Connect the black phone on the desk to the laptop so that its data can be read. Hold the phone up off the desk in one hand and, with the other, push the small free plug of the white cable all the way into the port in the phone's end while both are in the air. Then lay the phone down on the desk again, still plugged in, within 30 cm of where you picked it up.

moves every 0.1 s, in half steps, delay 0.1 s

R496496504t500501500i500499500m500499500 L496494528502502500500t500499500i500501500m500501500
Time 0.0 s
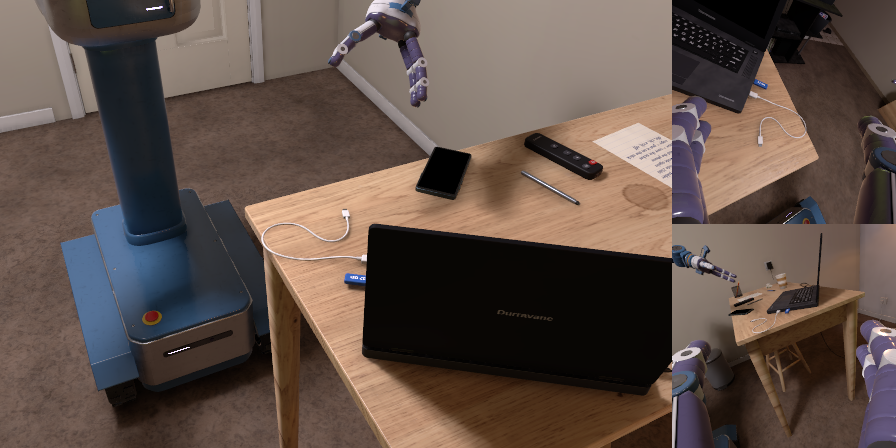C539 R381635414599505510509518402126t500425646i512574647m488574647e322578473 L521618488477549416408460502126t500575645i512426647m488426647e519561617

R494498502502504502500t500512500i500488500m500488500 L500498530506502500500t500488500i500512500m500512500
R503500508504502502500 L500500530506502498500i500512500m500512500
R519500517510502499500t500511499i500489499m500489499 L504506532510502495500t500489500i500511500m500511500
R534502524516502499500t500507499i500490499m500490499 L512514533513502491500t500493499i500504499m500504499
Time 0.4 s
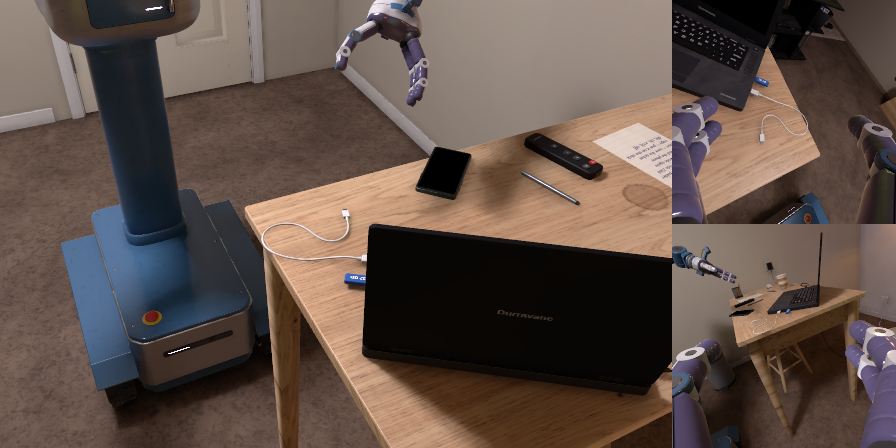C539 R382635414599506510508520402109t500436646i512563647m488563647e322577473 L521618489476551417408461502110t500564646i512437647m488437647e518559616

R550506530522502498500t500506500i500489500m500489500 L521522535519504487500t500495500i500504500m500504500
R561510536528502498500t500506500i500488500m500488500 L525530534523504484500t500501500i500502500m500502500
R569510539532502498500t500506500i500488500m500488500 L526532530527506482500t500494502i500510501m500510501
R575512543536502499500t500507500i500488500m500488500 L530536528529508482500t500499500i500502500m500502500
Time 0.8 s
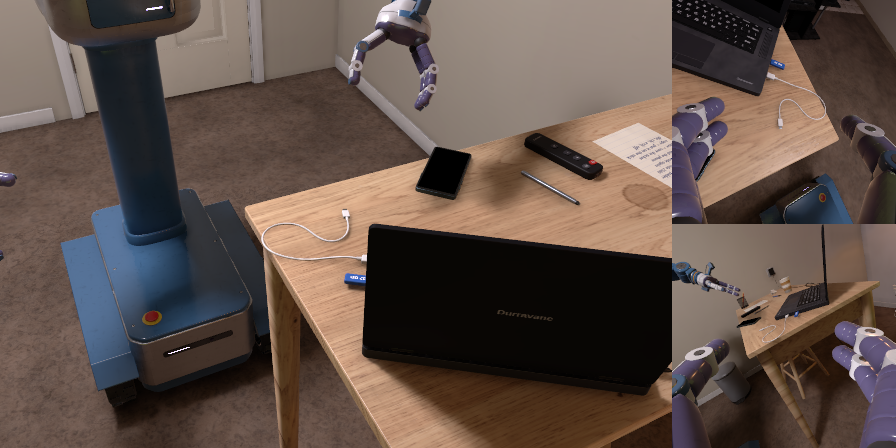C539 R392636419600503510508533406092t500443646i512552647m488552647e326575472 L526623491479562424405468500102t500559646i512441647m488441647e517555611

R575510543536502501500t500508500i500488500m500488500 L530536526531510482500t500491501i500507501m500507501
R575512543536502503500t500509500i500488500m500488500 L532540526531510482500t500502499i500498500m500498500
R571510541534504506500t500509500i500488500m500488500 L532538522529510482500t500502499i500497499m500497499
R569510541535504508500t500509500i500488500m500488500 L533538520529512482500i500496499m500496499
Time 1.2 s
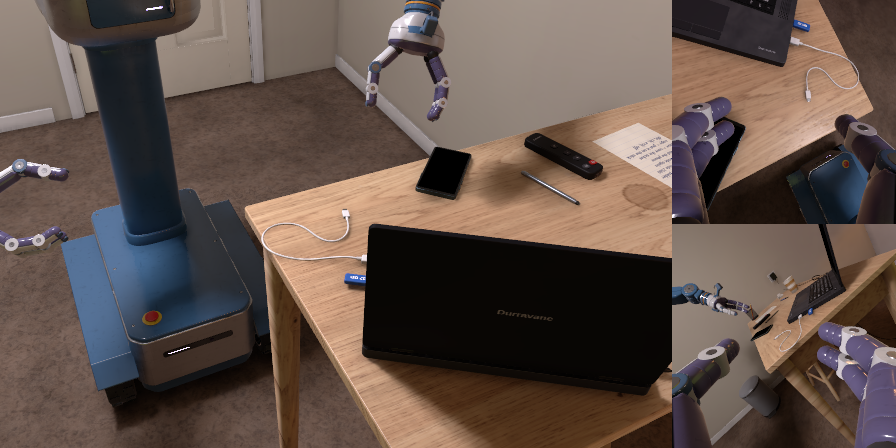C539 R410640428600501509507558419066t500453646i512536647m488536647e335572471 L533633494484580442402482502093t500556646i512446647m488446647e514548600

R569508539535504508500t500509500i500495500m500495500 L533538520531514484500
R569508539533504510500t500511500i500495500m500495500 L531540520531514484500
R569510539533506512500t500512500i500497500m500497500 L533540518529514484500
R569508539533508512500t500508500i500499500m500499500 L533540516529514484500
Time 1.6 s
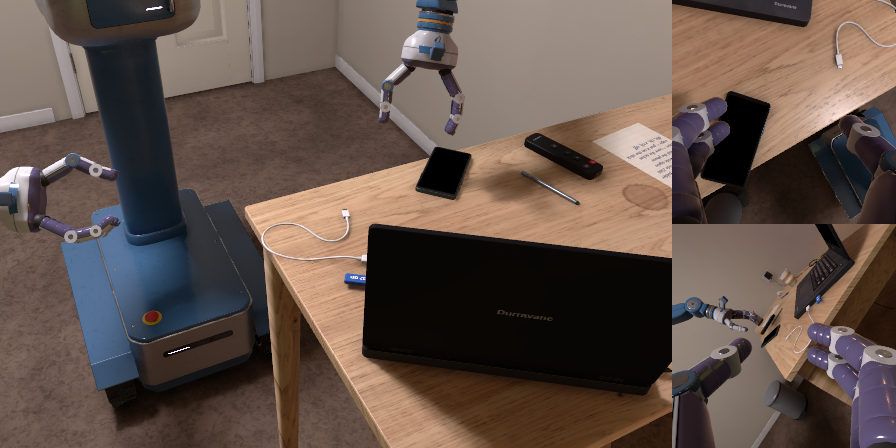C539 R425642435600505506500576436046t500464646i512528647m488528647e347568472 L540642496489592461401492510098t500558646i512443647m488443647e511546585

R569508541533508512500t500506499i500493499m500493499 L533540516529516486500
R569508539533508514500t500505500i500499500m500499500 L531540516527516486500
R569508539531508516500t500509498i500494499m500494499 L531540516527518488500
R567506539529510516500t500501500i500501500m500501500 L531540518527518488500
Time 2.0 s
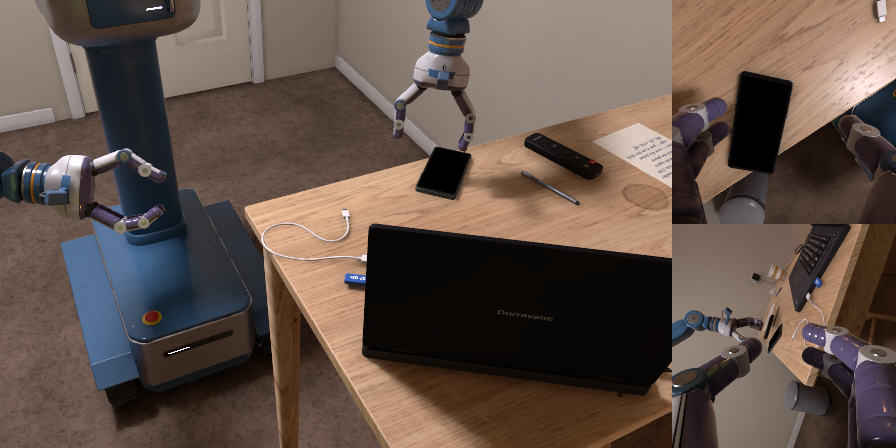C539 R439644443599513503489589456034t500473645i512524646m488524646e361563475 L547651498494598481402498520098t500558646i512443647m488443647e509549572

R567506539529512516500t500499500 L529536516525516490500
R563506536527512516500t500498501 L523528514519512491500
R557506534525510516500 L517520513516510493500
R544504529519508513500 L509512511510506495500
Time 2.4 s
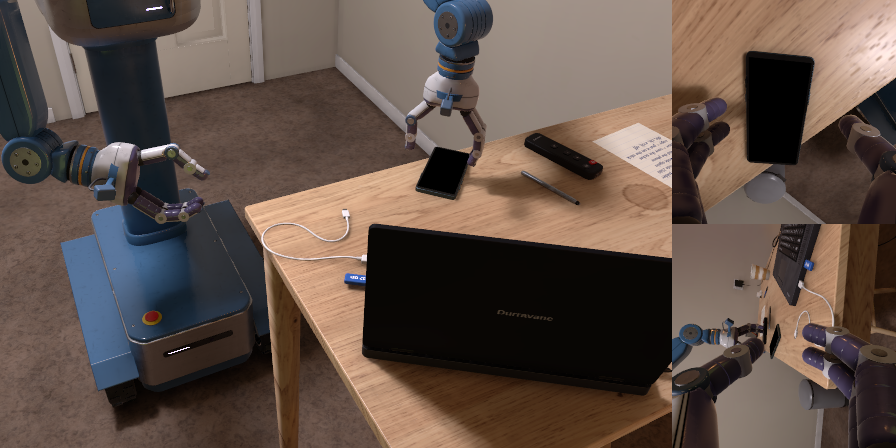C539 R453646450597525499476594476033t500474645i512524646m488524646e378558483 L553659500499600498405500531098t500558646i512443647m488443647e508556561

R532502522513506509500 L505504510506502498500
R521500515508504505500
R511498511504502504500
hold
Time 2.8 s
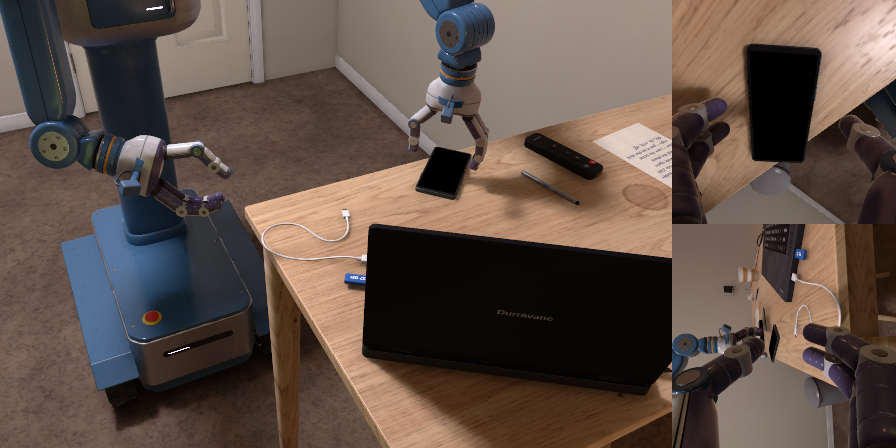C539 R459647453595531498469594485033t500474646i512524646m488524646e387555490 L554660501500600501406499533098t500558646i512443647m488443647e508559558

hold
hold
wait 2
R498496506 L499496508
hold
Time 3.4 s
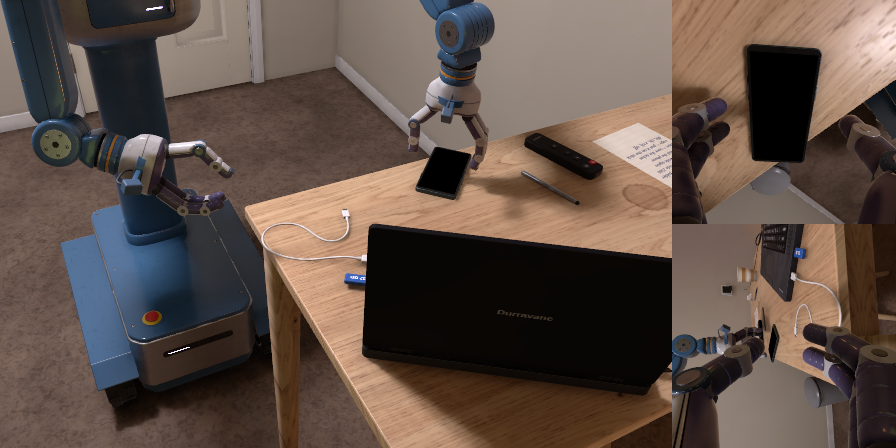C539 R460647453595532498468594486033t500474646i512524646m488524646e388555491 L554660501500600501406499533098t500558646i512443647m488443647e508559558

hold
L499496508
hold
Lt500499500i500501500m500501500
L501500514
L503502520
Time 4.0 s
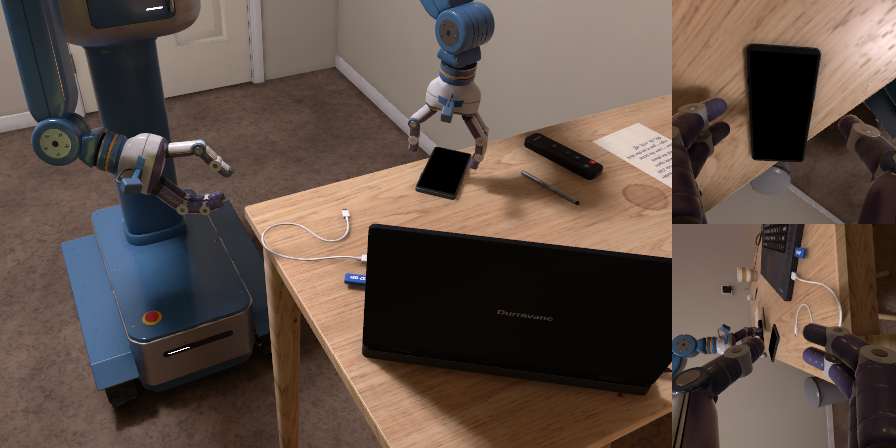C539 R459647454595532498468594485033t500474646i512524646m488524646e388555491 L554660501500600501406499533097t500558646i512443647m488443647e508558558

L506506526
L508508531
L511510535
L510510533
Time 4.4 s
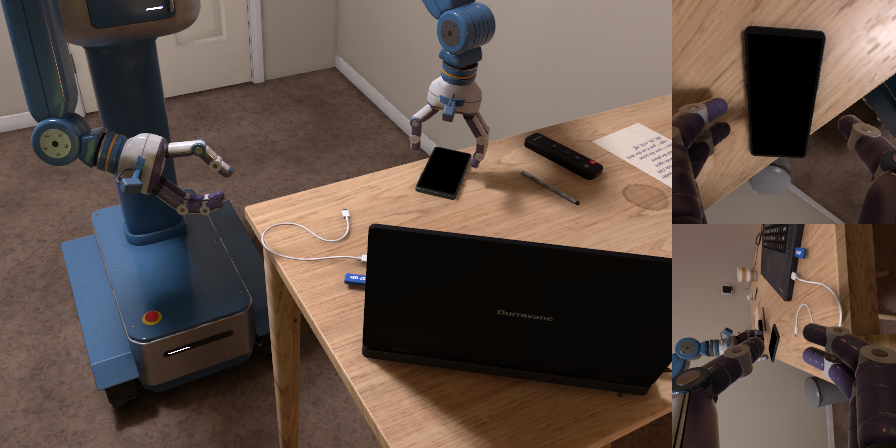C539 R459647454595532498468594485033t500474646i512524646m488524646e388555491 L556662505500600501406499533097t500557646i512444646m488444646e510558561

L508508529
L504504524
L501500516
hold
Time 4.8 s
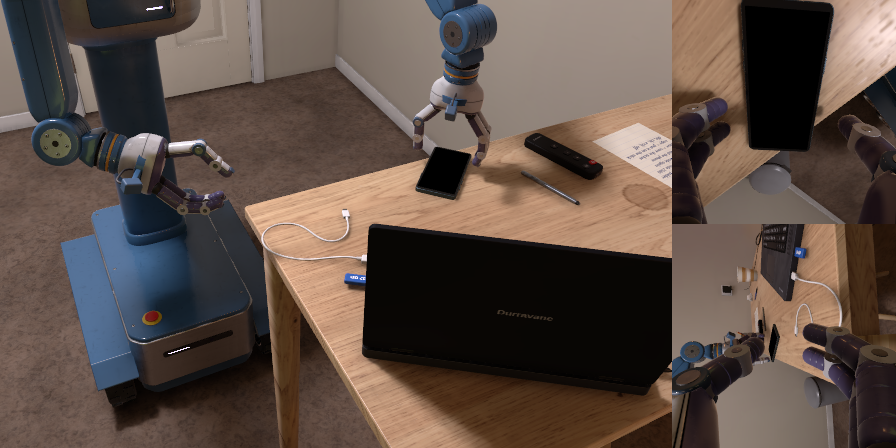C539 R459647454595532498468594485033t500474646i512524646m488524646e388555491 L557664509500600501406499533097t500557646i512444646m488444646e512559564

hold
hold
L498502506500498498500t500498500i500502500m500502500
L498506504t500494501i500505501m500505501
L498514502498500498500t500498500i500502500m500502500
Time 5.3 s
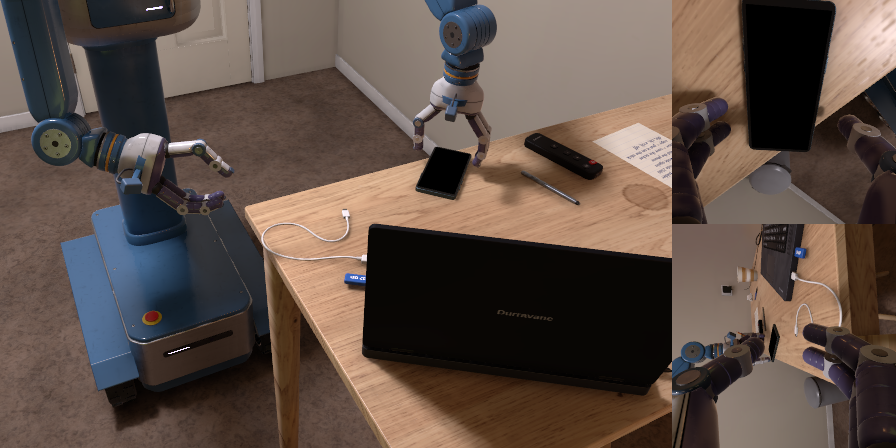C539 R459647454595532498468594485033t500474646i512524646m488524646e388555491 L557664509500600501406500533096t500557646i512444646m488444646e512559564

L500518500498500498500t500501500i500499500m500499500
L498524502i500498500m500498500
L498522504500500498500i500499500m500499500
L498518506
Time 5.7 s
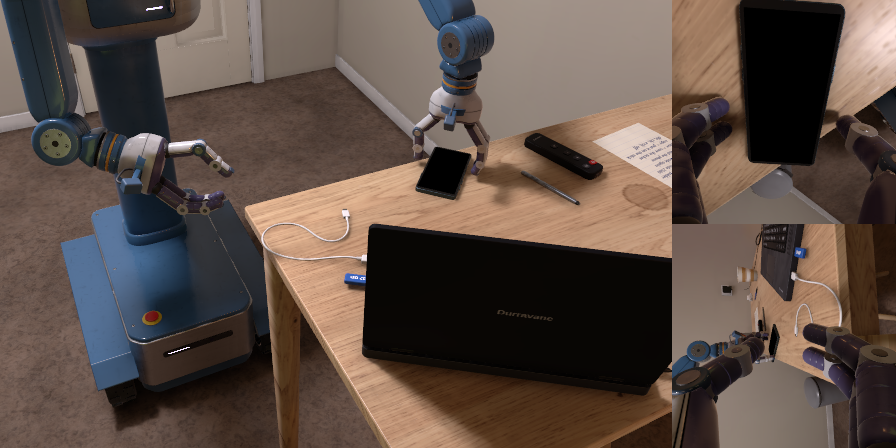C539 R459647454595532498468594485033t500474646i512524646m488524646e388555491 L557669507501600500406501533094t500556646i512445647m488445647e512561562

L498510506
L499504508500498498500
L499504508
hold
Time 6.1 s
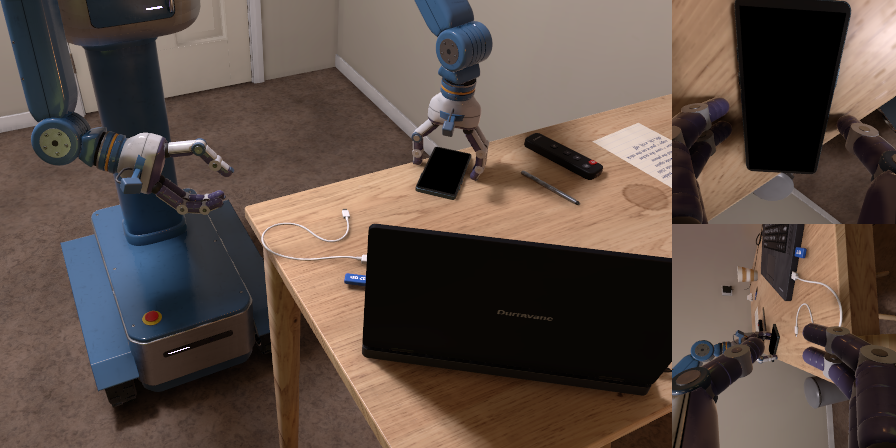C539 R459647454595532498468594485033t500474646i512524646m488524646e388554491 L557671507502600500406502533094t500556646i512445647m488445647e512563561

hold
Lt500487500i500511500m500511500
L499504508
Li500512500m500512500
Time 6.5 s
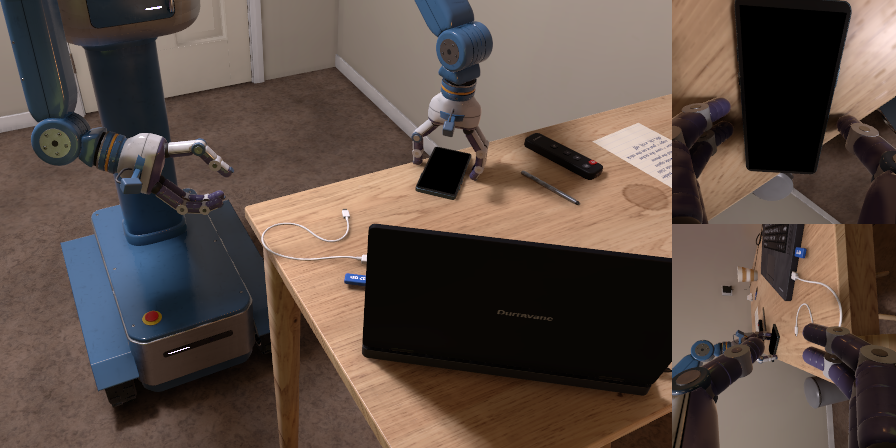C539 R459647454595531498469594485033t500474646i512524646m488524646e388555491 L557671507501600500406501533088t500554645i512449647m488449647e512563561

Lt500490500i500511500m500510500
Li500505500m500501500
Lt500492500i500505500m500498500
Lt500500501i500502500m500502500
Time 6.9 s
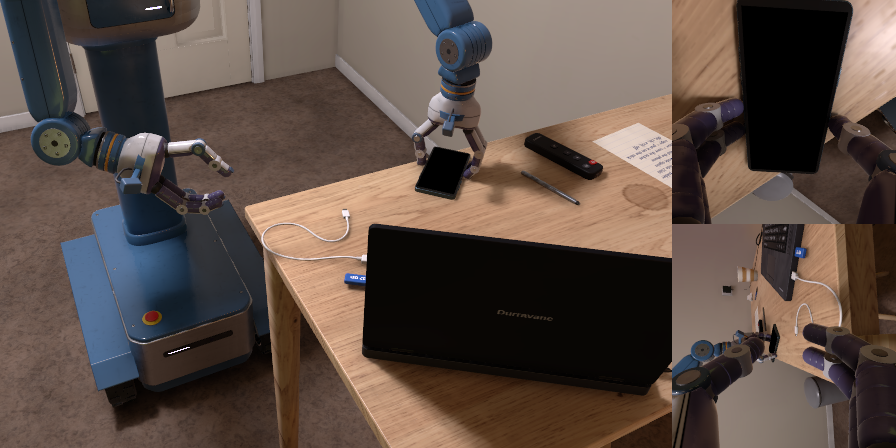C539 R459647454595531498469594485033t500474646i512524646m488524646e388555491 L557671507502600500406502533074t500548645i512457647m488457647e512563561

Lt500495501i500507500m500508500
Lt500489500i500511499m500512499
Lt500487499i500512499m500511499
Lt500483499i500513499m500512499
hold
Lm500512499
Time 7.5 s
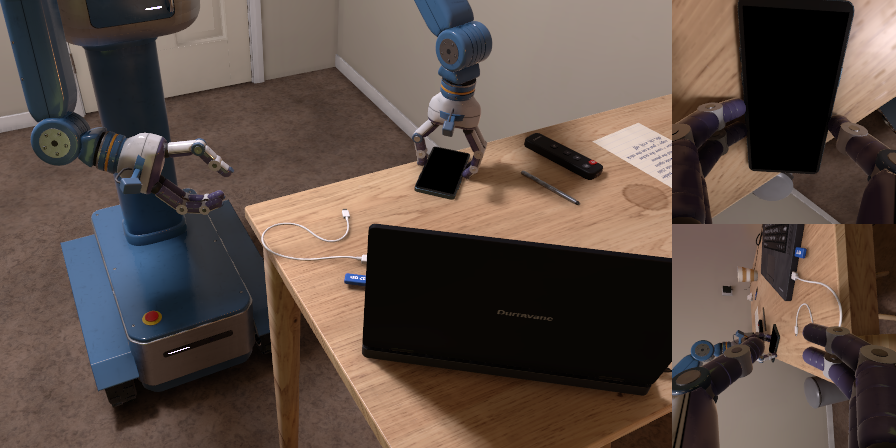C539 R459647454595531498469594485033t500474646i512524646m488524646e388555491 L557671507502600500406502533071t500547645i512460647m488460647e512563561

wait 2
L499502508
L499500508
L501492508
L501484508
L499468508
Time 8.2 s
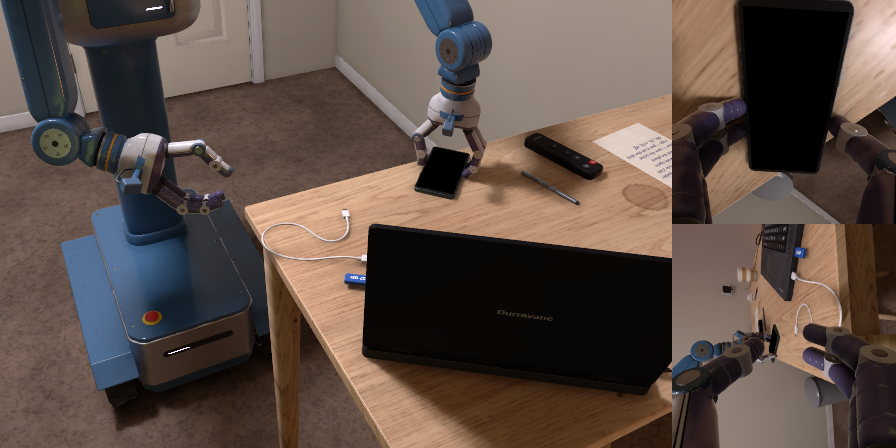C539 R459647454595532498468594485033t500474646i512524646m488524646e388555491 L557671507502600500406502533071t500547645i512460647m488460647e512563561

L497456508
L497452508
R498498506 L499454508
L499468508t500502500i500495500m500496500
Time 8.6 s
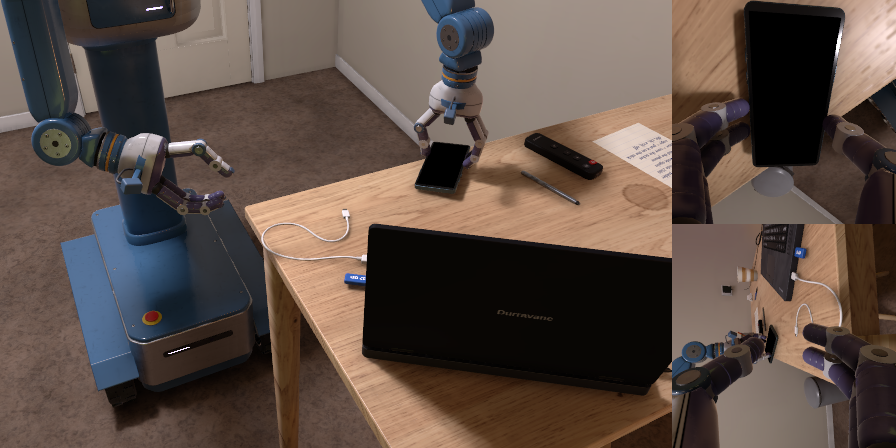C539 R459647454595532498468594485033t500474646i512524646m488524646e388554491 L557664507502600499406502533054t500538645i512467646m488466646e511559563

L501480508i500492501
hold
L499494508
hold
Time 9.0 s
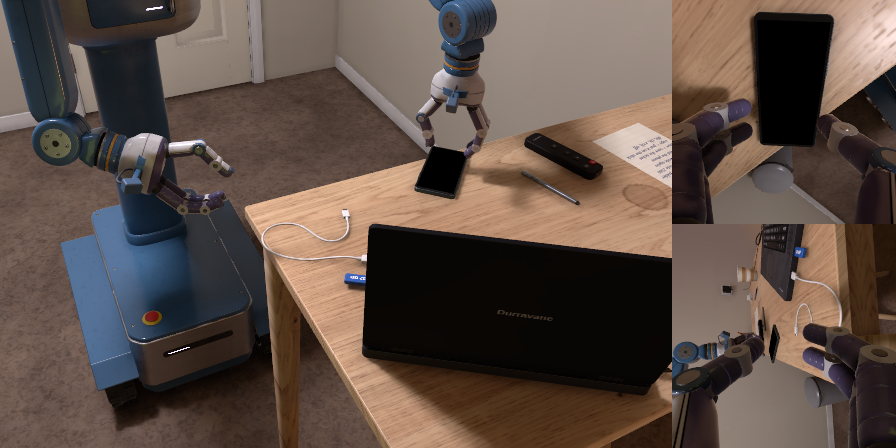C539 R459647454595532498468594485033t500474646i512524646m488524646e388555491 L558659507502600500406502533058t500539645i512463647m488463646e511556565

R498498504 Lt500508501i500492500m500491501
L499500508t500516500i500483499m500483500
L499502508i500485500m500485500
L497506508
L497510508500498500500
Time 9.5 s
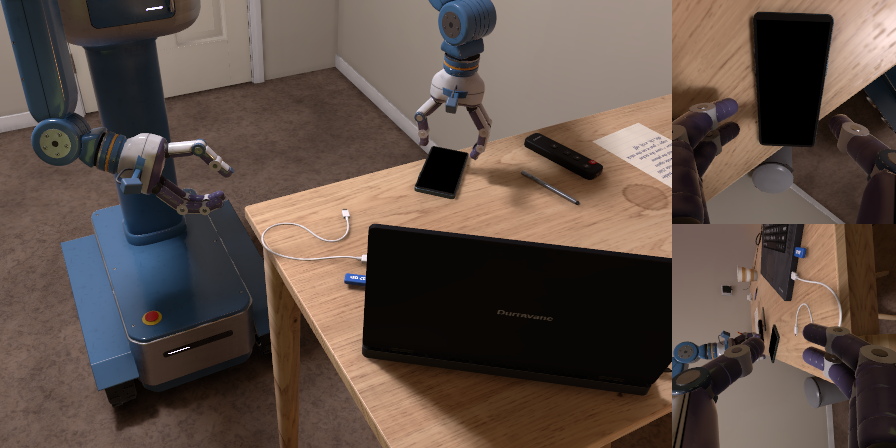C539 R459647454595532498468594485033t500474646i512524646m488524646e388555491 L557660507502600500406502533085t500552646i512450647m488450647e511557565

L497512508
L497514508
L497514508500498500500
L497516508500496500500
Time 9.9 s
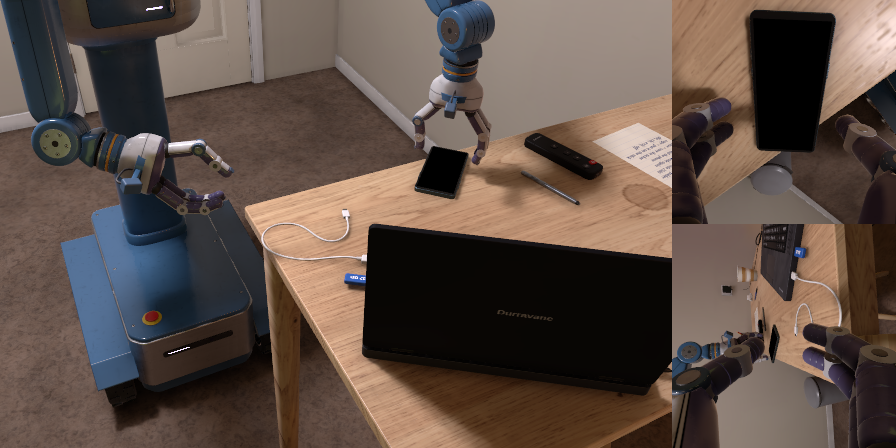C539 R459647454595532498468594485033t500474646i512524646m488524646e388555491 L557663507502600499406502533092t500555645i512447647m488446646e511558564

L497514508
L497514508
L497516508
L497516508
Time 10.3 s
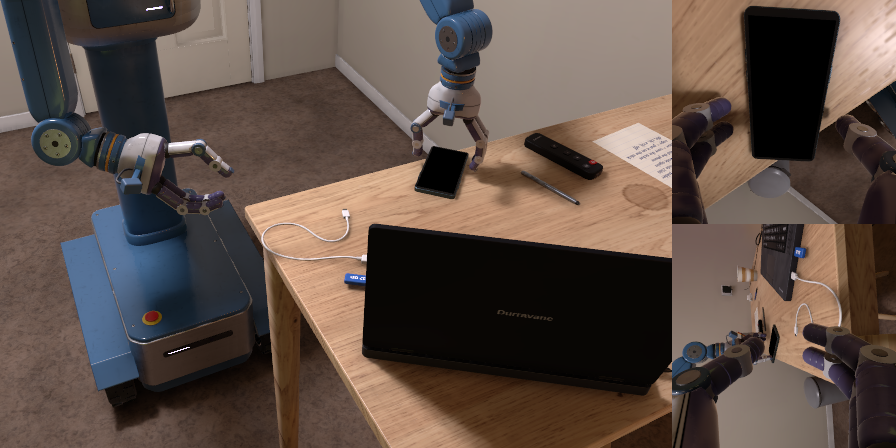C539 R459647454595532498468594485033t500474646i512524646m488524646e388555491 L557666507501600499405502531092t500555645i512447647m488446646e512560563

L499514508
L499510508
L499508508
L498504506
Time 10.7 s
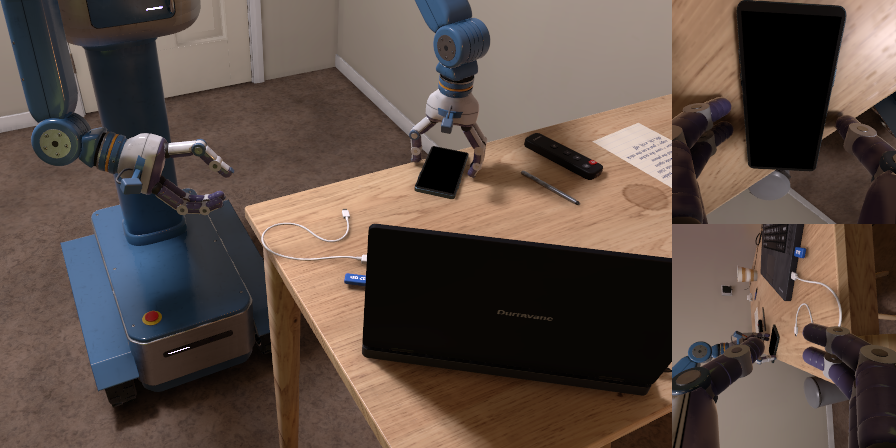C539 R459647454595532498468594485033t500474646i512524646m488524646e388555491 L556670507501600499405502531092t500555645i512447647m488446646e512561562

hold
hold
L499496508t500495500i500501499m500503500
Lt500485500i500511499m500512500
Lt500486500i500511500m500512500
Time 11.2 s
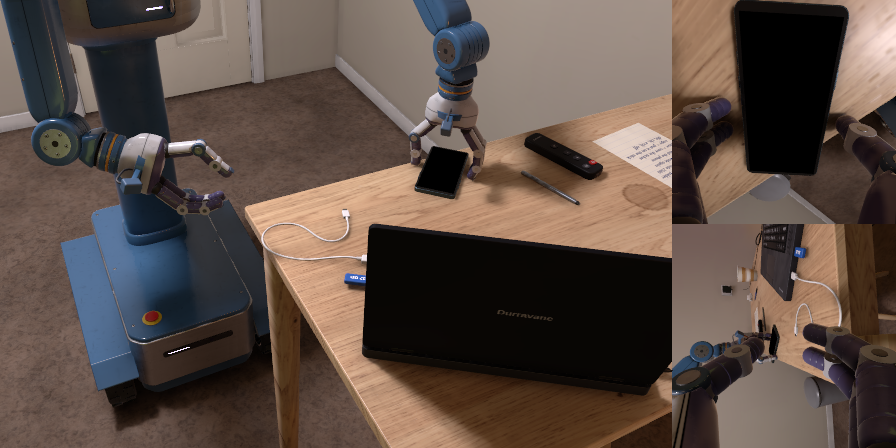C539 R459647454595532498468594485033t500474646i512524646m488524646e388555491 L556671507501600499405502531091t500554645i512447647m488447646e512562561

Lt500491500i500512500m500511500
Lt500508500i500505500m500501500
Lt500505500i500502500m500502500
Lt500499500i500502500m500504500
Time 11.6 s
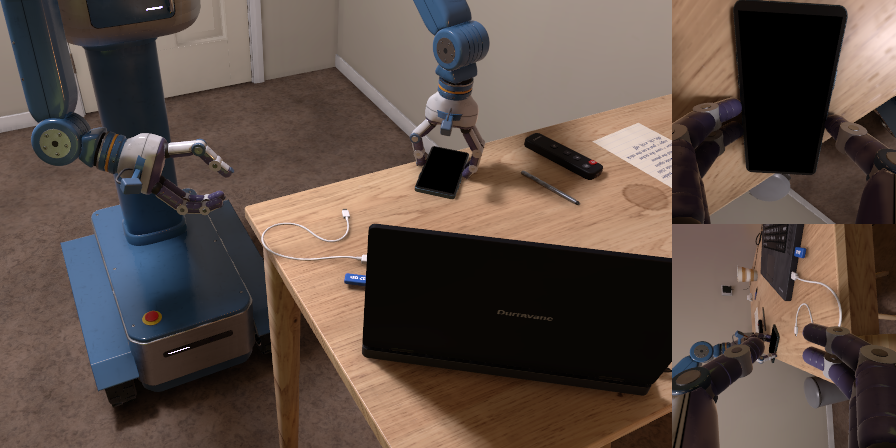C539 R459647454595532498468594485033t500474646i512524646m488524646e388555491 L556671507501600499405502531073t500546646i512456646m488456647e512562561

Lt500493500i500506500m500507500
Lm500506500
Lt500491500i500509500m500509500
Lt500490499m500509499
L499496508500496500500
L497496510500492500500
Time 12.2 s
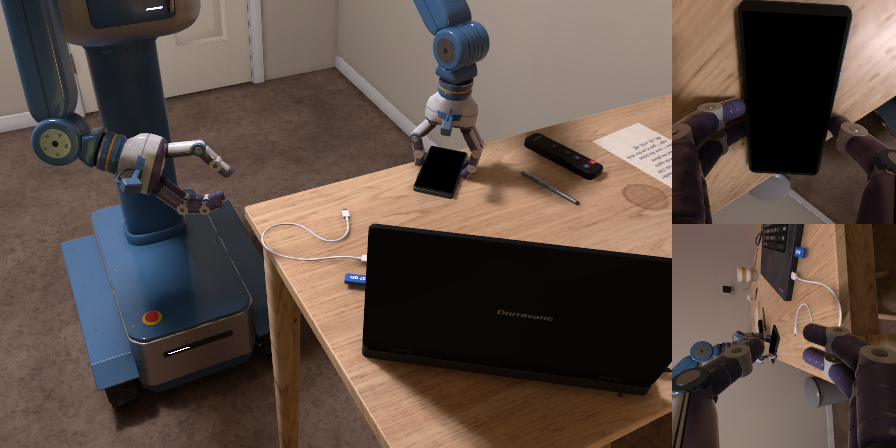C539 R459647454595532498468594485033t500474646i512524646m488524646e388555491 L556671507501600499405502531071t500548646i512459647m488459647e512562561

L495496512500486498500t500490500
L495496514502480498500
L493496519502474500500
L491498519500468500500
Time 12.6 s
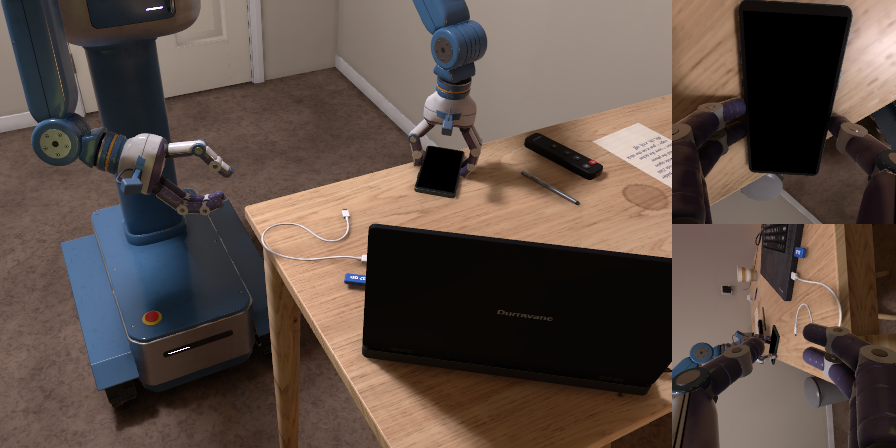C539 R459647454595532498468594485033t500474646i512524646m488524646e388555491 L556671508502600499403502523071t500547645i512459647m488459647e512561562

L489498521500462500500
L489496521500460500500
L489496521502460500500
L489498521502460500500
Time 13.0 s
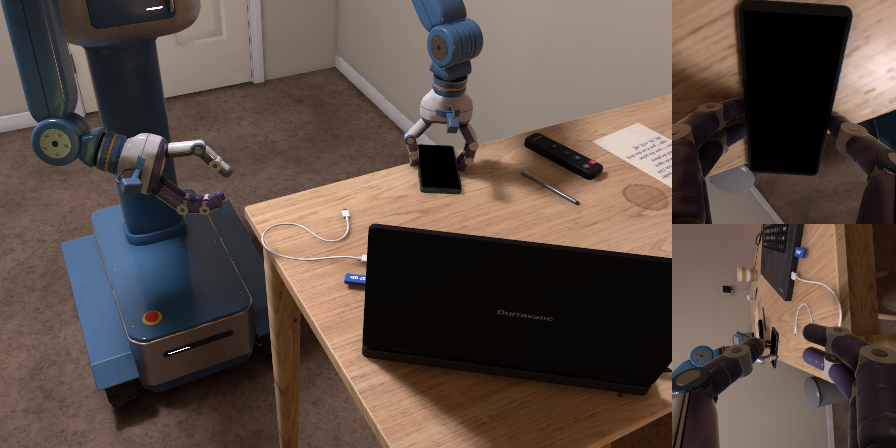C539 R459647454595532498468594485033t500474646i512524646m488524646e388555491 L554671510502600499400502499071t500547645i512459647m488459647e513560564

L492498523502462500500
L490496523500462500500
L490496523500462500500
L489498521500462500500
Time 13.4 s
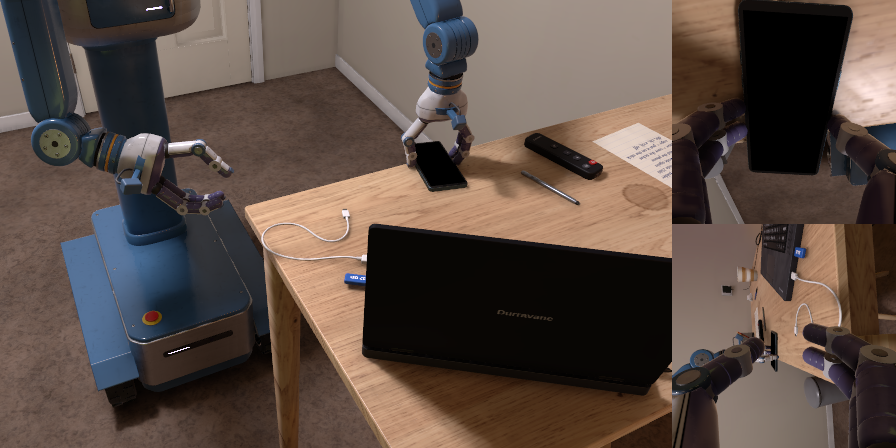C539 R459647454595532498468594485033t500474646i512524646m488524646e388555491 L552671513502600500403502476071t500547645i512459647m488459647e513558567

L491496519502466498500
L493496519502470500500
L495498516500478500500
L495498514500486500500t500491500m500507500
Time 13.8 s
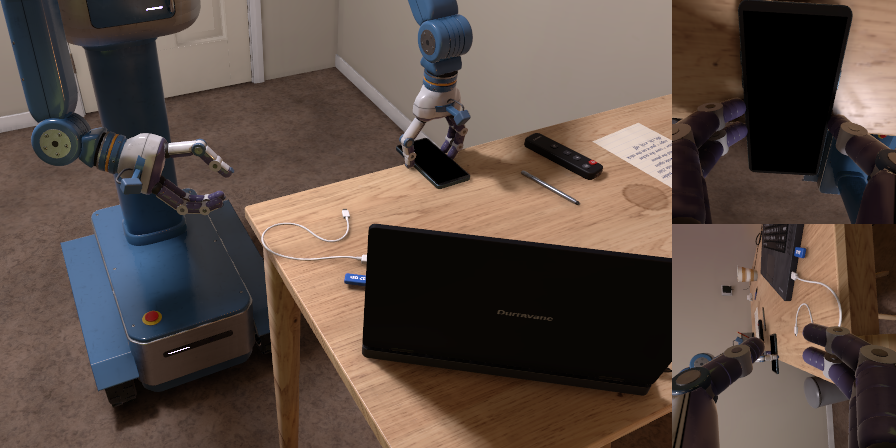C539 R459647454595532498468594485033t500474646i512524646m488524646e388555491 L551671515502600501413502451071t500547645i512459647m488459647e513557569

Lt500496500i500503500m500503500
L499496510502496500500t500501500i500499500m500499500
Lt500503500i500497500m500497500
Lt500504500i500495500m500495500
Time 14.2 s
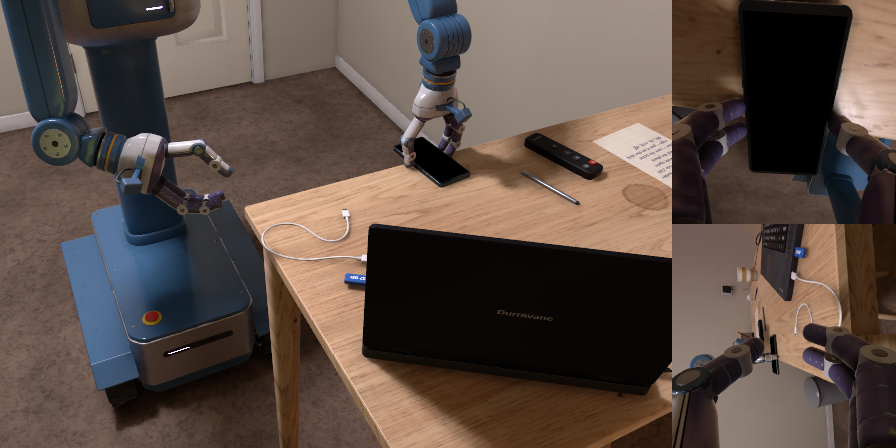C539 R459647454595532498468594485033t500474646i512524646m488524646e388555491 L550671516501600501416502445073t500548645i512459647m488459647e514557570

Lt500505500i500491500m500491500
Lt500503500i500493500m500493500
Lt500499500
Lt500498500
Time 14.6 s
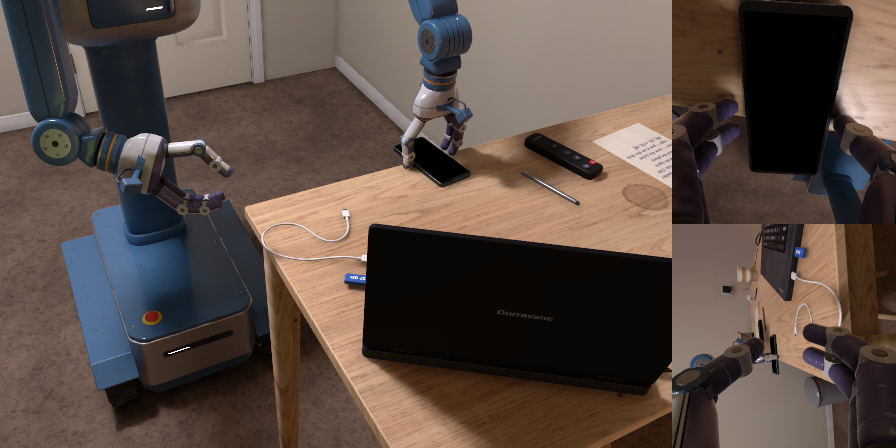C539 R459647454595532498468594485033t500474646i512524646m488524646e388555491 L550671516501600501417502445085t500553645i512451647m488451647e514557570

hold
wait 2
L495496510t500501500i500499500m500499500
L493496515
L489496521
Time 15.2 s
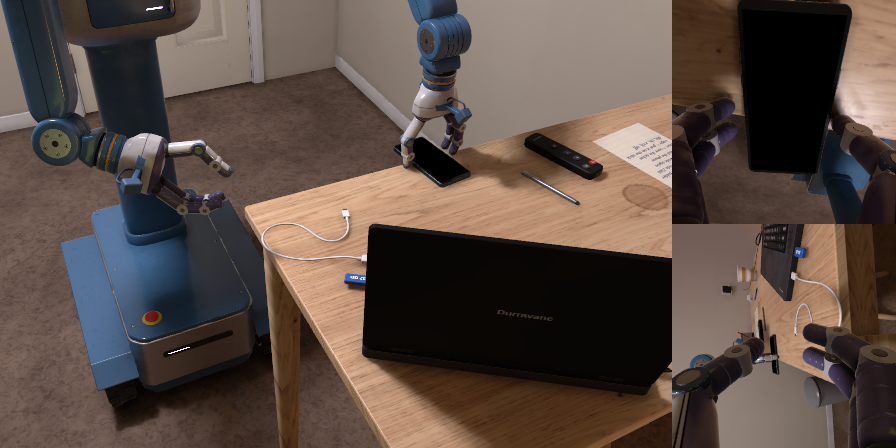C539 R459647454595532498468594485033t500474646i512524646m488524646e388555491 L550671516501600501417502445085t500552645i512450647m488450647e514557570

L486496525500498500500
L484498527
L486500525
L491500521500500500500
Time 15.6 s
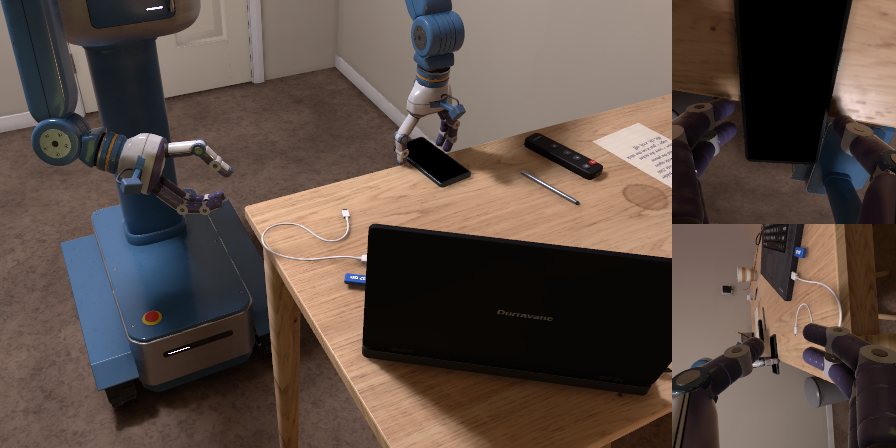C539 R459647454595532498468594485033t500474646i512524646m488524646e388555491 L547671519501600501417501445086t500552645i512450647m488450647e514556574

L495502516
L497502512
hold
L499498508
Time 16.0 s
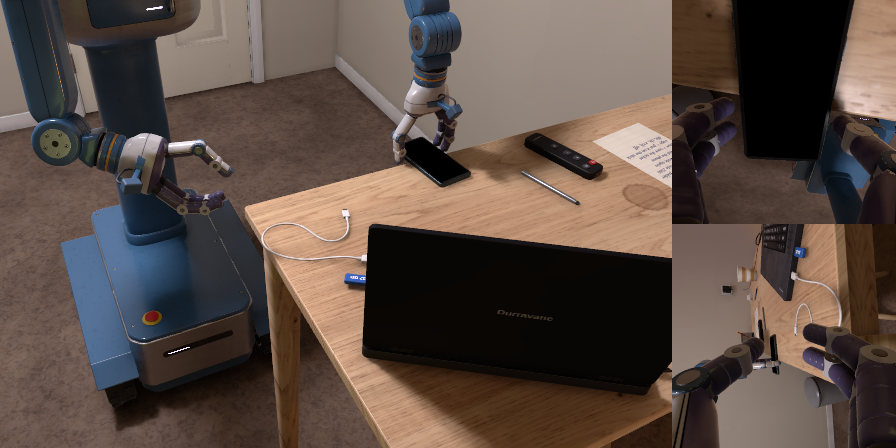C539 R459647454595532498468594485033t500474646i512524646m488524646e388555491 L547672520501600500417501445086t500552645i512450647m488450647e515556576

Lt500493500i500505500m500506500
Lt500487500i500511500m500512500
Li500511500
Lt500497500i500504500m500505500
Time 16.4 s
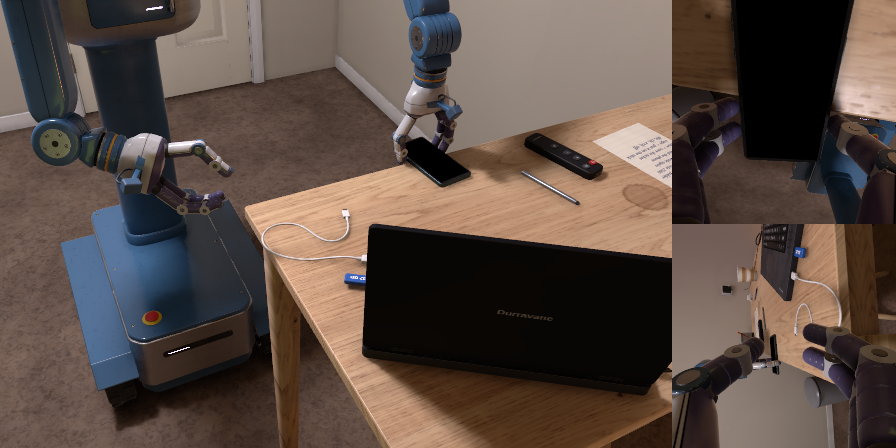C539 R459647454595532498468594485033t500474646i512524646m488524646e388555491 L547672520501600500417501445073t500545646i512455647m488456647e515556575

Lt500499500i500503500
Lt500488499i500510499m500511499
Lt500477497i500518498m500519498
Lt500474496i500520497m500520497
Lt500472494i500523496m500524496
Lt500472494
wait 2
L499494510
L499492510
L499486508
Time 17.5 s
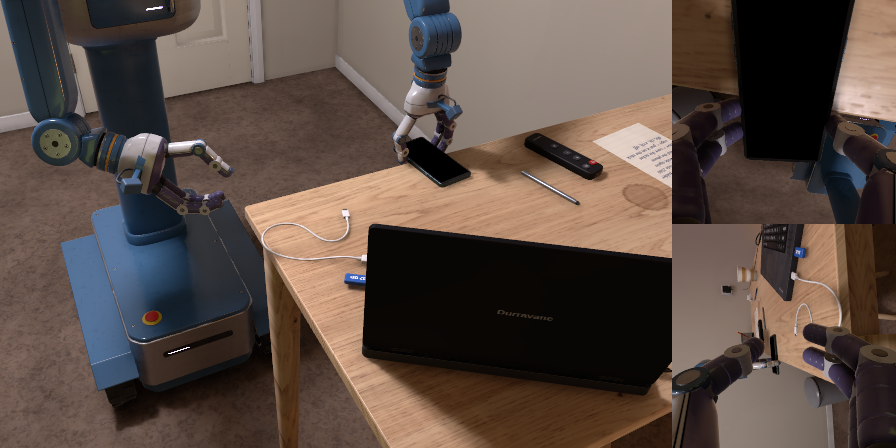C539 R459647454595532498468594485033t500474646i512524646m488524646e388555491 L547672520501600500417501445070t500544645i512458647m488458647e515556575

L498482506
L498476498
L499474490
L502472478
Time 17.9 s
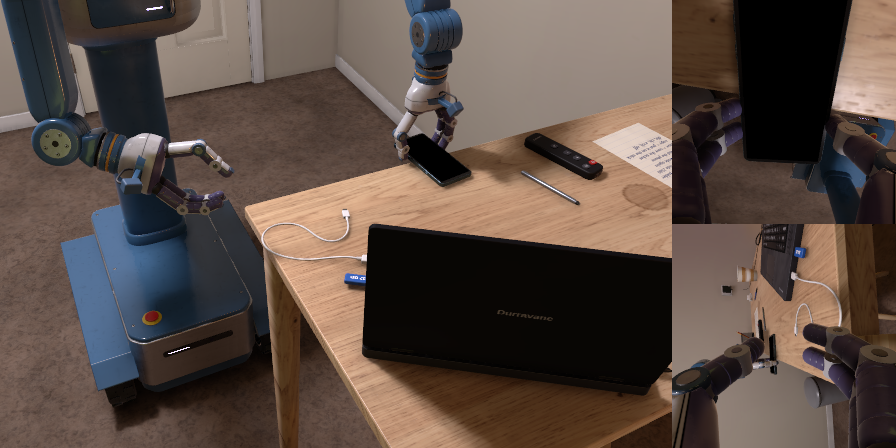C539 R459647454595532498468594485033t500474646i512524646m488524646e388555491 L547669520501600500417501445070t500544645i512458647m488458647e515555575

L504474468
L504476466
L502478472
L501484482
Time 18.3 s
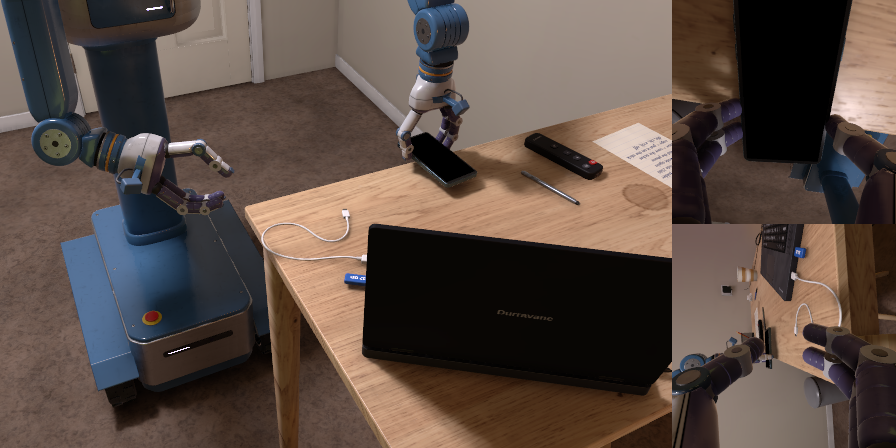C539 R459647454595532498468594485033t500474646i512524646m488524646e388555491 L548665512501600501417501445070t500544645i512458647m488458647e511554569

L501488492
hold
L500494506
hold
